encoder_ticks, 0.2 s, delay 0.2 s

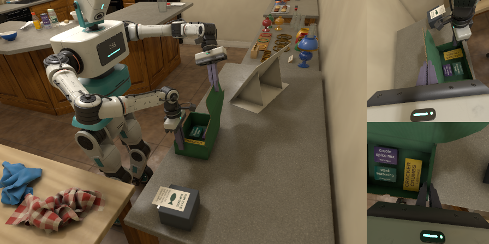R joints 80 35 -94 91 75 -76 57, 523 -168 57, 14 0 -99, 2 -100 0, 8. L joints 89 21 -76 69 95 -65 -48, 632 -11 273, 28 -55 -78, -94 -2 -33, 2. Torso joints 390. Base. Camera 859 -910 781, -32 74 -59, 93 35 -7
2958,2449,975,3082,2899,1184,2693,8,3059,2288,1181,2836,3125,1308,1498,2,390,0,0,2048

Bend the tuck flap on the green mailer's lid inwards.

2955,2450,968,3083,2894,1193,2698,0,2998,2431,1094,3197,2663,1538,1769,0,390,0,0,2048
